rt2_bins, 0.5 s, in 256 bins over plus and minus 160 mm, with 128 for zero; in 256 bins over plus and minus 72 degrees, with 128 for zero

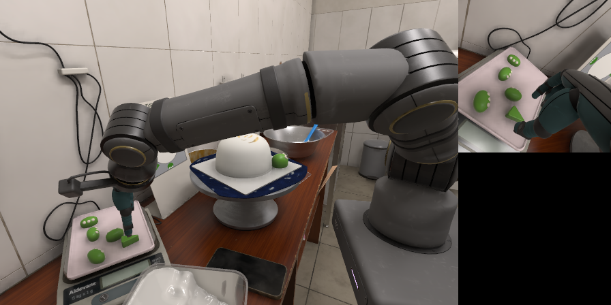R 591 151 915, 8 6 -99, 62 -78 0, 30, tips 12 10 104, 12 69 105, 5 37 62. Base. Camera 324 469 1182, 20 -91 -35, -98 -20 -3

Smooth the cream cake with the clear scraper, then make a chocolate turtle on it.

0 129 131 105 128 128 122 191 128 134 128 128 122 128 128 128 128 128 128 128
